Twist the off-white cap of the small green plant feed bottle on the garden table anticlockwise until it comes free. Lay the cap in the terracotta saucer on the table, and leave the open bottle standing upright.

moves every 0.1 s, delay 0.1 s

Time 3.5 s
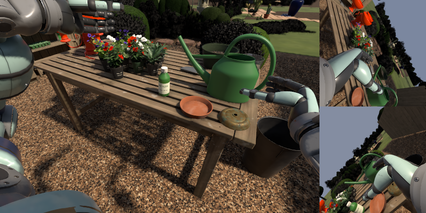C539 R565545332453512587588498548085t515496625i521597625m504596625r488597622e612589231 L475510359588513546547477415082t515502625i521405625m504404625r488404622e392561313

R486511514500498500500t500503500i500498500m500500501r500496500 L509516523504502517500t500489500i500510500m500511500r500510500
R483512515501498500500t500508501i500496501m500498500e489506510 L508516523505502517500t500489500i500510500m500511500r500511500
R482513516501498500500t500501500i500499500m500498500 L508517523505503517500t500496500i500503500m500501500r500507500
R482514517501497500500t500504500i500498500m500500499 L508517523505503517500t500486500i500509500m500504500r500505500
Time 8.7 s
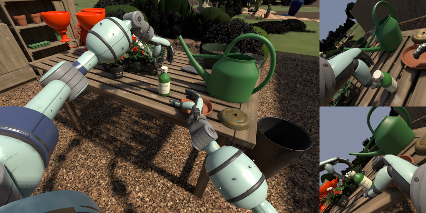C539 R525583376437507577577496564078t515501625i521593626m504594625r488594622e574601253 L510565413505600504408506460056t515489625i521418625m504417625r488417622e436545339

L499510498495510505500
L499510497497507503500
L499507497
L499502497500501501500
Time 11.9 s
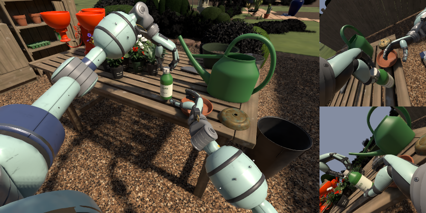C539 R525583376437507577577496564078t515501625i521593626m504594625r488594622e574601253 L512563394500600501401500515024t515473624i521434625m504433625r488438622e440544340

L501512485499512500500t502483496i499511497e513504501
L500512491500508500500
L500510495
L499505497500501500500t502484496i499510497
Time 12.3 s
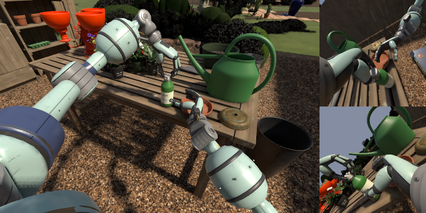C539 R525583376437507577577496564078t515501625i521593626m504594625r488594622e574601252 L513569390500600500404500527025t515473624i521433625m504433625r488438622e440547340

Lt502485496
L499500498t502486496i500509497m500505498
hold
R498499500 Lt502487496
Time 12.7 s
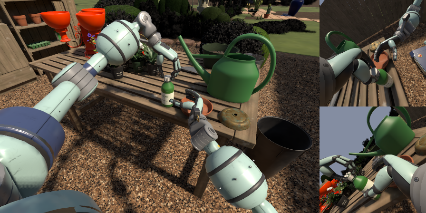C539 R525583376437507577577496564078t515501625i521593626m504594625r488594622e574601253 L512569390500600500404500527025t515473624i521433625m504434625r488438622e440547340

R494500505e497492511 Lt502485496
R489501513e495485518 Lt502483495i499511497m500505498
R483501520e490479525 Lt502481494i499512497m500506498
R479501524e485475528 Lt502480494
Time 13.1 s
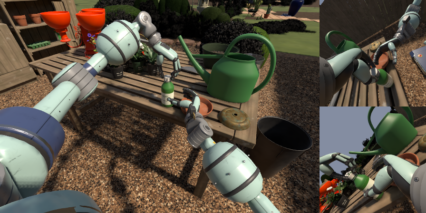C539 R519583383436507577577496564078t515501625i521593626m504594625r488594622e571596258 L512569390500600500404500527024t516473624i521433625m504434625r488438622e440547340

R478501525e481472529 Lt502479494i499514497m501507498r500502500
R478501525m500498500r500498500e478470529 Lt502480494i499514496
R478500524t500503500i500497500m500495500r500495500e475469527
R480499522t500507500i500493500m500492500r500492500e470473523 Lt501482495i499513496
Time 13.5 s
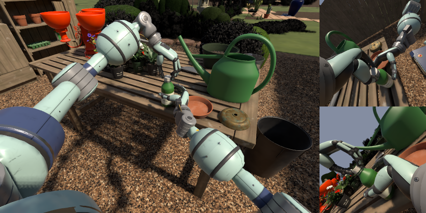C539 R511584393436507577577496564076t515501625i521593626m504591625r488592622e563585269 L512569390500600500404500527024t516472624i521433626m504434625r488440622e440547340

R484497517t500510500i500490500m500490500r500490500e468482515 Lt501483496i499512497
R488498511t500510500i500490500m500489500r500489500e470490508 Lt501484496
R494499504t500509500i500490500m500489500r500489500 Li499511497m500506498
Rt500509500i500490500m500489500r500489500 Lt501485496i499510497
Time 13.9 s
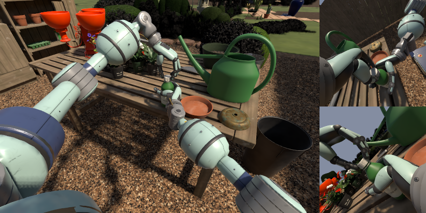C539 R506584399436507577577496564052t515513625i521580626m504578626r488579622e554581273 L512569390500600500404500527024t515473624i521434626m504434625r488440622e440547340

Rt500509500i500489500m500489500r500489500 Lt501486496i499509497m500505498
Rt500509500i500500499m500489500r500489500 Lt501487496
Rt500510500m500494500r500495500 L500499497
Rt500499500m500494500r500495500 L501499497t502485496
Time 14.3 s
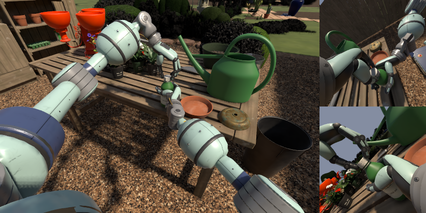C539 R506584399436507577577497564032t515524625i521576625m504565626r488566622e554581273 L513569390500600500404500527025t515474624i521434625m504434625r488440622e440547340

Rt501509497i500490499m500498498 L502499497t502482495i500510497m501506498
Rt502519494i500482498m500496498 L502499497t502480494i500511497
Rt503529490i499479496m500494497 Li499512497
Rt502525491m500495498
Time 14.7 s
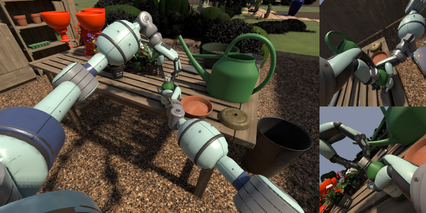C539 R506584399436507577577497564019t516530622i521567624m504561623r488564622e554581273 L513569390499600500404499527024t515473624i521434625m504434625r488440622e440547340

Ri499488497
Rt501519494
hold
Lt502481495i500511497
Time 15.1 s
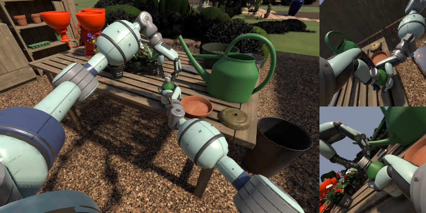C539 R506584399436507577577497564015t516532622i520565623m504558622r488564622e554581273 L513569390500600500404500527024t515473624i521434625m504434625r488440622e440547340

hold
hold
R499499497 L499499498500491499500t502474491i499515495m500508497
R500501497 L499499499500481499500t503470489i499517494m500509497
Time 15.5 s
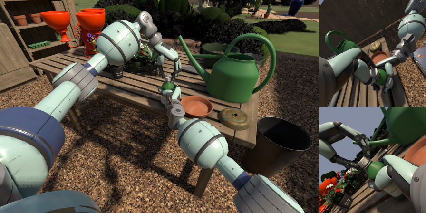C539 R506584399436507577577497564015t516531622i520565623m504558622r488564622e554581273 L513569390500600500402500522024t515473624i521435625m504434625r488440622e439548340

R499501497 L499499499500471500500t504469489i499518494m500510497
R500501497 L500499499500464500500
L501499499500459500500t509469488
L501499500500456500500t513468489m501511496
